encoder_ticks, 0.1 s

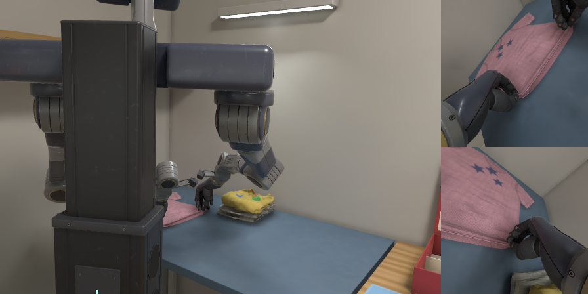R joints 7 59 -60 35 70 -45 -34, 669 -25 15, 2 3 -100, 68 73 4, 0, tips 17 48 120, 28 53 124, 4 55 125, -13 52 122, -28 53 109. L joints 26 42 -93 94 3 -100 102, 457 93 15, 3 2 -100, -80 -60 -4, 0, tips 16 -50 119, 18 -58 125, 4 -54 123, -12 -53 122, -27 -54 110. Torso joints 581. Base. Camera -725 -276 484, 98 14 -16, 14 -99 4
2124,2722,1361,2443,2848,1539,1666,0,17,48,120,28,53,124,4,55,125,-13,52,122,-28,53,109,2347,2521,993,3115,2084,909,3204,0,16,-50,119,18,-58,125,4,-54,123,-12,-53,122,-27,-54,110,581,0,0,2048

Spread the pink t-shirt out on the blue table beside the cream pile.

2120,2721,1361,2436,2849,1539,1663,0,19,71,107,20,39,118,5,46,121,-13,51,121,-28,52,109,2348,2519,992,3110,2086,911,3203,0,19,-69,108,19,-39,117,4,-49,121,-12,-54,122,-27,-54,110,580,0,0,2048
